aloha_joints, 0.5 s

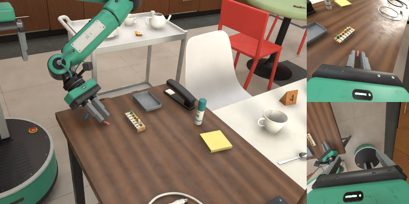R joints 112 2 -96 77 -68 90 -106, 569 104 1058, 0 0 -100, 0 -100 0, 110. L joints 90 58 -123 124 15 -82 -63, 575 359 805, 72 39 -58, 47 -88 0, 17. Torso joints 552. Camera 1239 84 1386, -66 47 -58, 52 85 8
[1.569, 1.009, -2.148, 2.163, 0.266, -1.429, -1.096, 0.16, 1.953, 0.043, -1.674, 1.349, -1.182, 1.575, -1.855, 1.00, 0.552]

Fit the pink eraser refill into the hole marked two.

[1.551, 0.997, -2.149, 2.136, 0.253, -1.414, -1.086, 0.16, 1.953, 0.043, -1.674, 1.349, -1.182, 1.575, -1.855, 1.00, 0.552]
